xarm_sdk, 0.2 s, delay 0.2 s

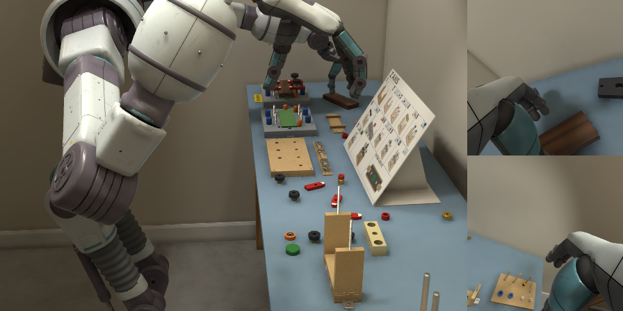R 470 -601 1353, 1 1 -100, 96 -26 1, 119, tips 21 -14 152, 30 130 154, 6 130 155. L 774 763 862, -1 0 -100, -88 -48 1, 72, tips 21 -11 153, 34 -104 155, 9 -104 154. Base. Camera 331 -1613 1696, 0 91 -42, 100 -2 -3
right.set_servo_cartesian([469.5, -601.2, 1352.6, 179.5, -0.5, 74.8])
right.set_gripper_position(850)
right.move_thumb(21.3, -13.6, 151.9)
right.move_index(29.9, 129.6, 153.6)
right.move_middle(5.8, 130.3, 154.5)
left.set_servo_cartesian([774.0, 763.5, 861.9, 179.7, 0.5, -61.3])
left.set_gripper_position(515)
left.move_thumb(21.1, -11.5, 153.1)
left.move_index(33.5, -104.1, 154.7)
left.move_middle(8.9, -103.9, 154.5)
base.move(0.0, 0.0, 0.0)

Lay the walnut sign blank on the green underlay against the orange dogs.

right.set_servo_cartesian([469.8, -600.9, 1352.5, 179.5, -0.5, 74.8])
right.move_thumb(21.2, -13.5, 151.9)
right.move_index(30.0, 129.5, 153.6)
right.move_middle(5.7, 130.2, 154.5)
left.set_servo_cartesian([773.4, 761.9, 827.6, 179.6, 0.5, -61.3])
left.set_gripper_position(518)
left.move_thumb(21.2, -11.2, 153.1)
left.move_index(33.5, -104.0, 154.7)
left.move_middle(8.8, -103.8, 154.5)
base.move(-0.1, 0.1, 0.0)
